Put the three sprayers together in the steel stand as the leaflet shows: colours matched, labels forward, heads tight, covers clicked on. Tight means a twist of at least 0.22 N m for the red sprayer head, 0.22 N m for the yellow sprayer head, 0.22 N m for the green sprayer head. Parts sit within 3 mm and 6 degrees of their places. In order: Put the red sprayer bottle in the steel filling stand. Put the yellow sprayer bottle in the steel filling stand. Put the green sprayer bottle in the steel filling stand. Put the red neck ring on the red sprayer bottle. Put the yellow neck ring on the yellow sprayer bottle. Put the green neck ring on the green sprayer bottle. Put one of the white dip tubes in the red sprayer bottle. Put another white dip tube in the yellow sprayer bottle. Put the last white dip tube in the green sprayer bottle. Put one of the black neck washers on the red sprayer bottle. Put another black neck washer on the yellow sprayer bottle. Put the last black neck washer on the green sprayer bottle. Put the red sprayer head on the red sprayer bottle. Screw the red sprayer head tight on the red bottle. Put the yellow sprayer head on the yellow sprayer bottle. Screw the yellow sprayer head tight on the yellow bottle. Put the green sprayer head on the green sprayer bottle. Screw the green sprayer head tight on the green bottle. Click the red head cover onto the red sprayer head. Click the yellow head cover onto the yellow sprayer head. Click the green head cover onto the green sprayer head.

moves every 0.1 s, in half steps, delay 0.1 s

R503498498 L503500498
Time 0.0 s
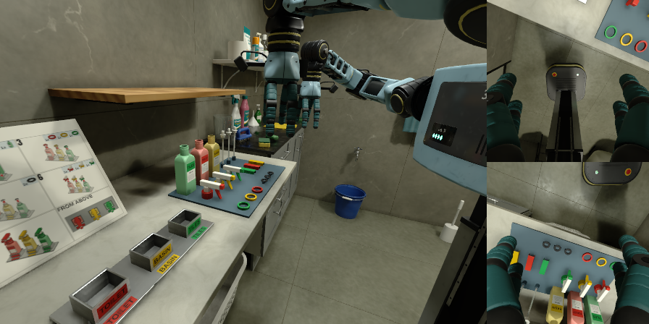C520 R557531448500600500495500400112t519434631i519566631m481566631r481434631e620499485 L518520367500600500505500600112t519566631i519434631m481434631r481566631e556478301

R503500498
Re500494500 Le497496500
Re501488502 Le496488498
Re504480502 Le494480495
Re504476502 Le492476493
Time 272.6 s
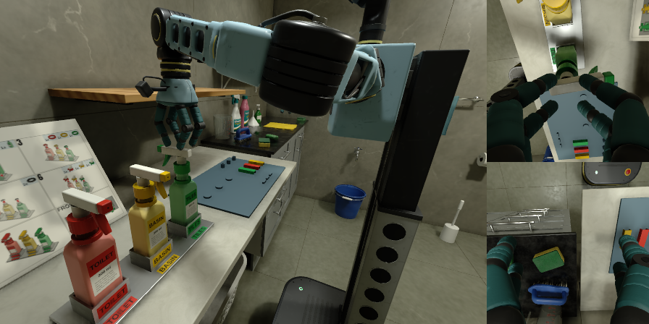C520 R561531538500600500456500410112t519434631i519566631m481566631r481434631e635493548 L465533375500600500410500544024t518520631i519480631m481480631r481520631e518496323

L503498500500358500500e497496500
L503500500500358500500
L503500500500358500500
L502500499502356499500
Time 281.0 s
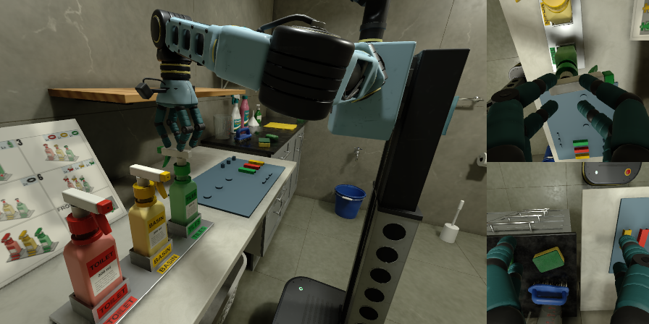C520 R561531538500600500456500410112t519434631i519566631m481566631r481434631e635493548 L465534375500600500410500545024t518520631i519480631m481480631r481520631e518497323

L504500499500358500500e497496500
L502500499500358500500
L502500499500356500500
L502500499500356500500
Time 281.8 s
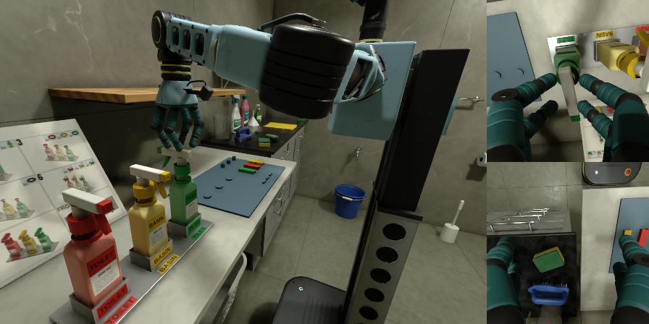C520 R561531538500600500456500410112t519434631i519566631m481566631r481434631e635493548 L465535375500600500453500412024t518520631i519480631m481480631r481520631e518497323

L502532499500564500500
L502516499500610500500
L503506498500634500500
L502502499500644500500
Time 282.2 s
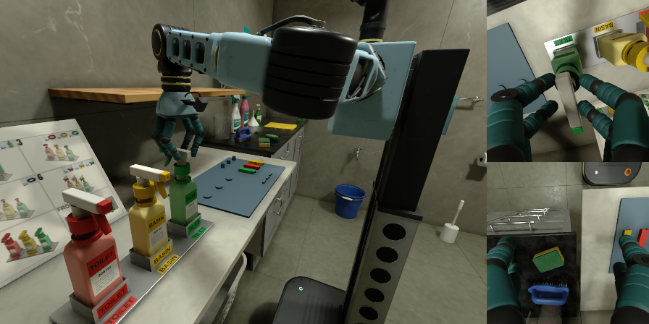C520 R561531538500600500456500410112t519434631i519566631m481566631r481434631e635493548 L465539375500600500427500432025t518520631i519479631m481480631r481520631e519497322

L502500499500646500500
L502500499500646500500
L502500499501646502500
L502500499501646502500i500502499r500499500
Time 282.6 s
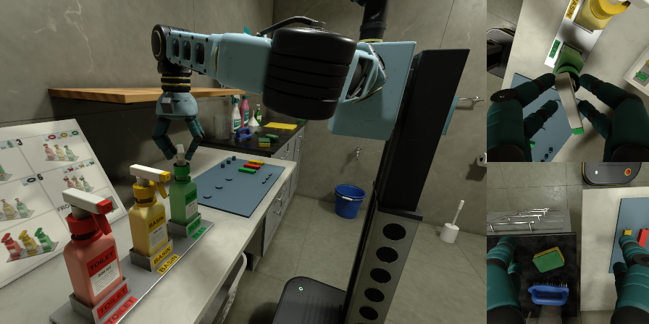C520 R561531539500600500456500410112t519434631i519566631m481566631r481434631e635493548 L465540375500600500400500507025t518520631i519479631m481480631r481521631e518498322

L502500499501646502500
L502500499498646501500
L502500499498646501500
L503500500500648500500
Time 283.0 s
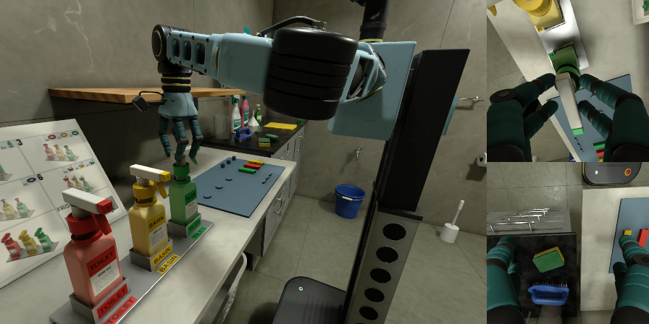C520 R561531538500600500456500410112t519434631i519566631m481566631r481434631e635493548 L465540375500600500437500578025t518520631i519479631m481480631r481521631e519498322

L503500500500648500500
L502498499500646500500
L502498499500646500500i500502499r500498499
L502500499500622500500e499494498
